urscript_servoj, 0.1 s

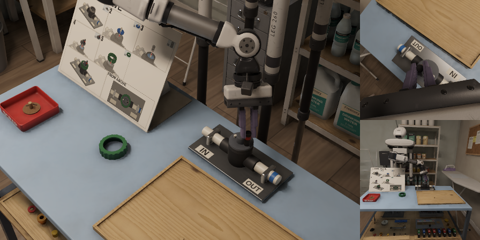R joints 10 104 -98 132 -113 67 78, 514 372 125, 29 36 -89, 78 -62 0, 15. Torso joints 672. Base. Camera 1258 893 1018, -51 -52 -69, -71 70 -1
servoj([0.1776, 1.8155, -1.7134, 2.2982, -1.9664, 1.1648, 1.3584])
rq_move(221)
set_torso([0.672])
set_base([0.000, 0.000, 0.0000])

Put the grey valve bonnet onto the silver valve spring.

servoj([0.1748, 1.8139, -1.7178, 2.2962, -1.9680, 1.1651, 1.3585])
rq_move(184)
